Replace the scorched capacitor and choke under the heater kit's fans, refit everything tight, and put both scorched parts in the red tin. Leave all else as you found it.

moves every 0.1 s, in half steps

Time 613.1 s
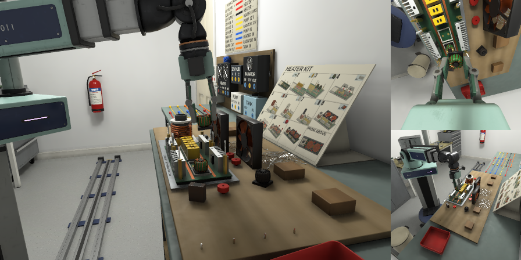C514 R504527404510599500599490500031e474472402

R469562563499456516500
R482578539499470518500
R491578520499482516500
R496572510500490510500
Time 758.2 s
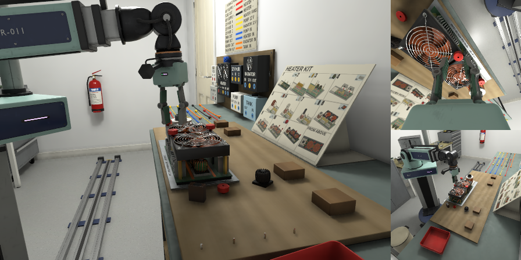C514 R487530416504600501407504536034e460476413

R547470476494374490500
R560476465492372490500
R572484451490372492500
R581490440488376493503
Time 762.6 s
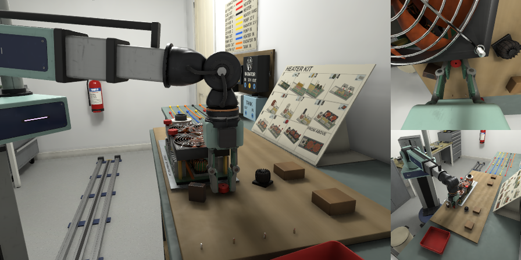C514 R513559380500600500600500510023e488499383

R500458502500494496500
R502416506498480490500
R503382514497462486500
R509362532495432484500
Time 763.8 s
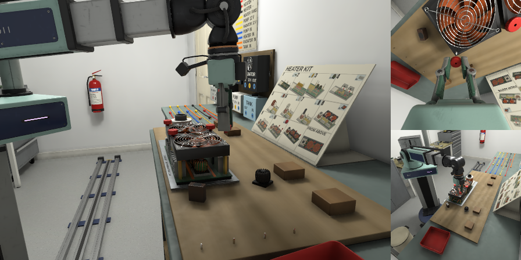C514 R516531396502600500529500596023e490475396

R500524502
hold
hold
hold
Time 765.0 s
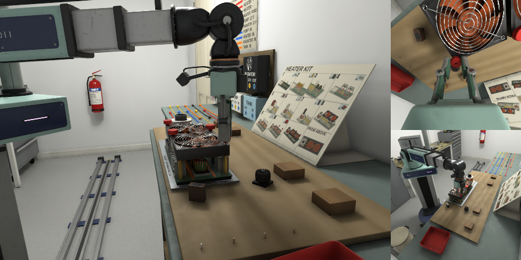C514 R516536396500600500526500597023e491480397

R502500500500600500500
R500500500500640500500
R500500500500656500500
R500500500500660500500
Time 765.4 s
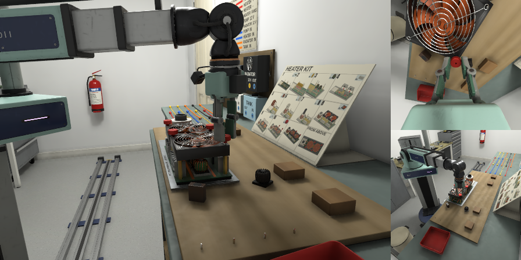C514 R516536396500600500577500564023e491480397

R500500498500662500500
R500500498500662500500
R500500498500664500500
R500500500500664500500
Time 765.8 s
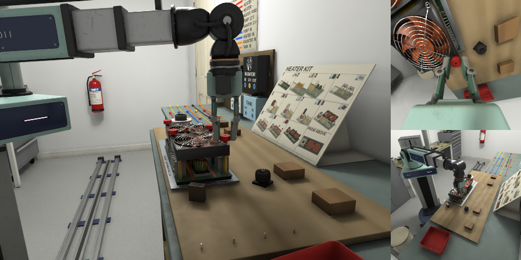C514 R516536396500600500595500470023e491480397

R498500500500664500500
R498500500500662500500
R498500500500662500500
R498500500500662500500
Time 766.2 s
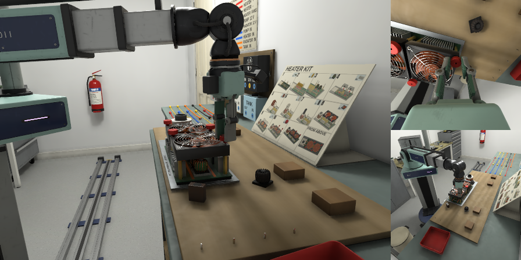C514 R516536396500600500536500407023e491480397

R498500500500664500500
R498500500500664500500
R498500500500664500500
R498500502500664500500
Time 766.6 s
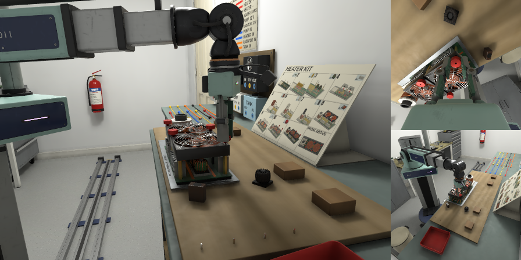C514 R516536396500600500449500414023e491480397

R498500502500662500500
R500500502500662500500
R500500502500662500500
R500500502502664500500
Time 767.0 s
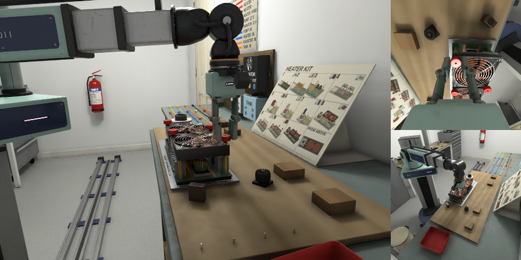C514 R516536396500600500401500486023e491480397

R500500502502664500500
R500500502502664500500
R500500502500662500500
R500500502500662500500
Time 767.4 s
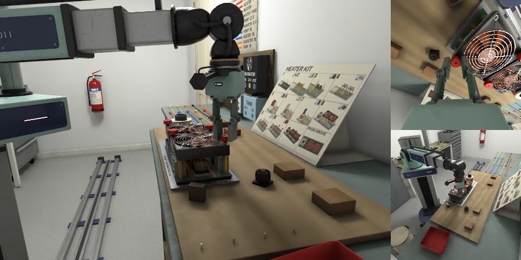C514 R516536396500600500427500568023e491480397

R500500502500654500500
R502500500500614500500
R502500500500566500500
hold
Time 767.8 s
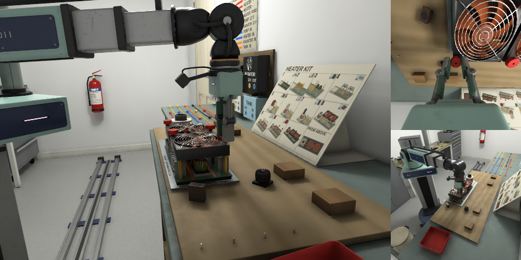C514 R516536396500600500478500597023e491480397

hold
hold
hold
R500500500500450500510
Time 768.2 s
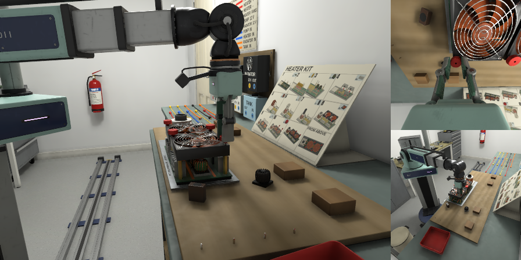C514 R516536396500600500480500598023e491480397

R500500500500400500507
R500500500500360500500
R500500500500346500500
R500500500500340500500
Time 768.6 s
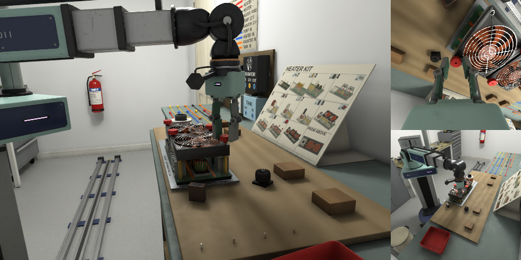C514 R516536396500600500419500559031e491480397

R500500500500338500500
R500500500500338500500
R500500500500338500500
R500500500500336500500
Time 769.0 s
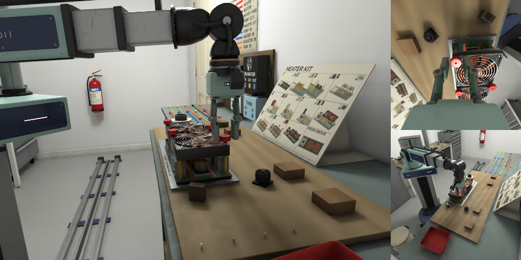C514 R516536396500600500401500485030e491480397

R500500500500336500500
R500500500500336500500
R500500500500338502500
R500500500500338502500
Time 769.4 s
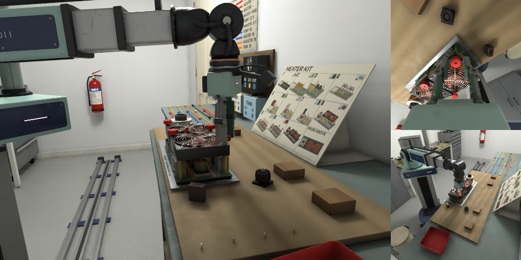C514 R516536396500600500460500408030e491480397

R500500500500338500500
R500500500500336500500
R500500500500336500500
R500500500500336500500
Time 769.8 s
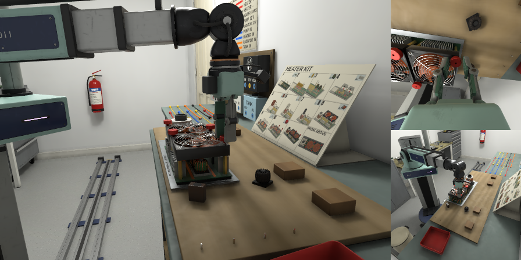C514 R516536396500600500547500412030e491480397

R500500500500338500500
R500500500500338500500
R500500500500338500500
R500500500500336500500
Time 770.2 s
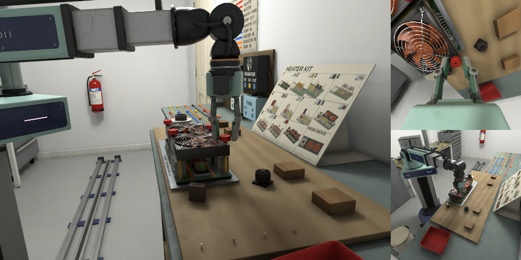C514 R516536396500600500598500481030e491480397

R500500500500336500500
R500500500500336500500
R500500500500338500500
R500500500500338500500
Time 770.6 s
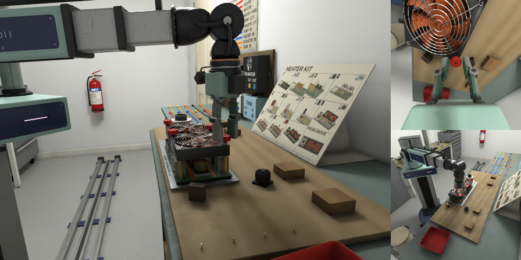C514 R516536396500600500583500556030e491480397

R500500500500354500486
R500500500500436500500
R500500500500532500500
R500500500500608500500
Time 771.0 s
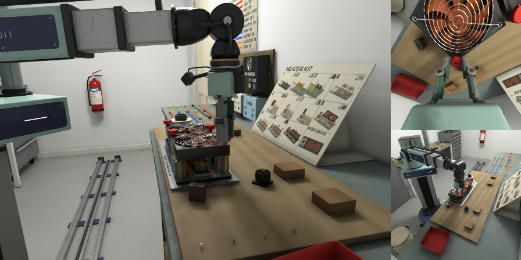C514 R516536396500600500555500584024e491480397

R500500500500644500500
R500500500500658500500
R500500500500662500492
R500500500500662500500
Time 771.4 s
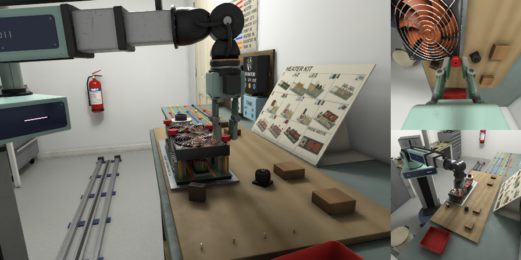C514 R516536396500600500597500525023e491480397

R500500500500662500500
R500500500500662500500
R500500500500664500500
R500500500500664500500
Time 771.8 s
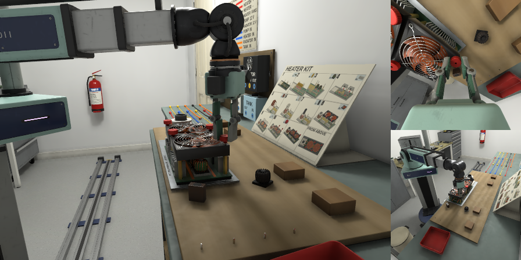C514 R516536396500600500580500440023e491480396

R500500500500664500500
R500500500500662500500
R500500500500662500500
R500500500500662500500
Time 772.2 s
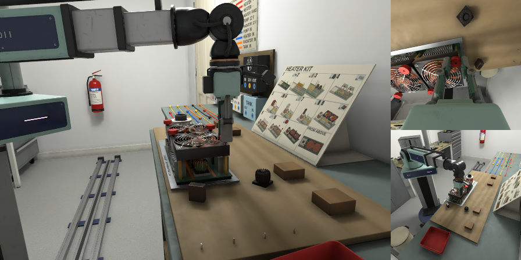C514 R516536396500600500492500400023e491480397

R500500500500664500500
R500500500500664500500
R500500500500664500500
R500500500500664500500
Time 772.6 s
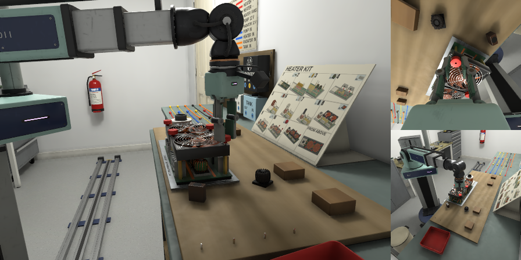C514 R516536396500600500417500444023e491480397

R500500500500662500500
R500500500500662500500
R500500500500662500500
R500500500500664500500
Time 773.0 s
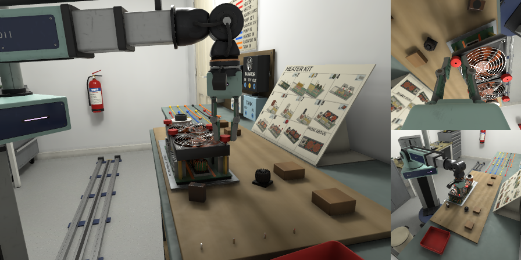C514 R516536396500600500405500530023e491480397

R500500500500664500500
R500500500500664500500
R500500500500656500500
R500500500500614500500
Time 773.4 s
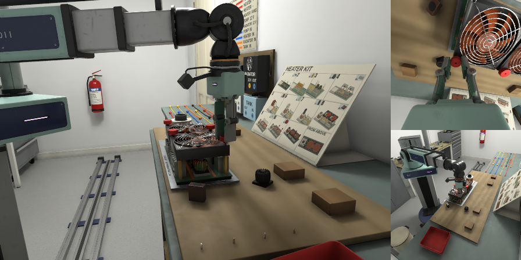C514 R516536396500600500462500592023e491480397

hold
hold
hold
hold
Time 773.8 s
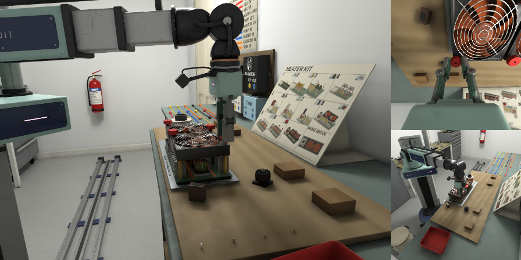C514 R516536396500600500479500598023e491480397

hold
R500500500500452500510
R500500500500402500507
R500500500500362500500
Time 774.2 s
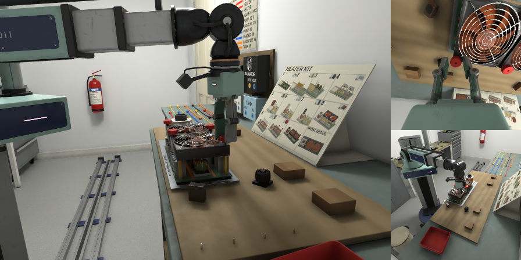C514 R516536396500600500452500587030e491480397

R500500500500346500500
R500500500500340500500
R500500500500338500500
R500500500500336500500
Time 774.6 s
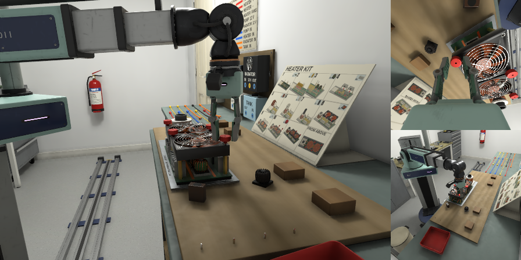C514 R516536396500600500405500530030e491480397

R500500500500336500500
R500500500500336500500
R500500500500338500500
R500500500500338500500
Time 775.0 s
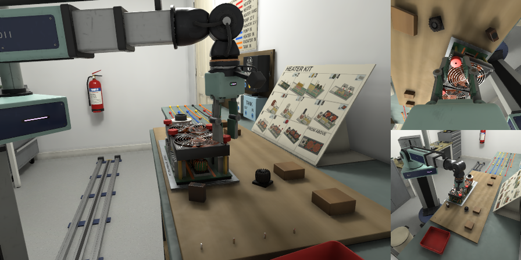C514 R516536396500600500424500435030e491480397

R500500500500338500500
R500500500500336500500
R500500500500336500500
R500500500500336500500
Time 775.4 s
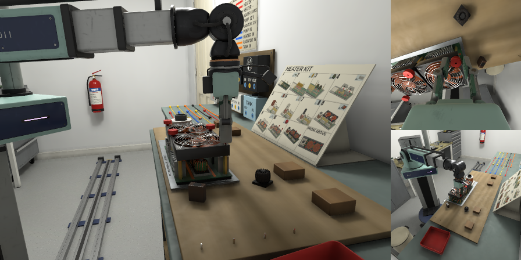C514 R516536396500600500504500400030e491480396

R500500500498338500500
R500500500498338500500
R500500500500338500500
R500500500500336500500
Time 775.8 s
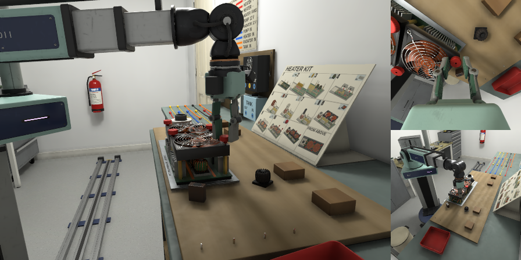C514 R516536396500600500580500440030e491480397

R500500500500336500500
R500500500500336500500
R500500500500338500500
R500500500500338500500
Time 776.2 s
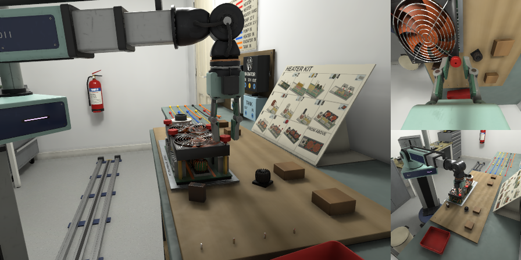C514 R516536396500600500597500526030e491480397

R500500500500338500500
R500500500500336500500
R500500500500352500486
R500500500500436500500
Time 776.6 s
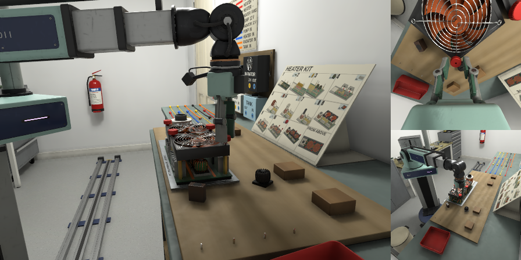C514 R516536396500600500545500589030e491480397

R500500500500532500500
R500500500500608500500
R500500500500644500500
R500500500500658500500
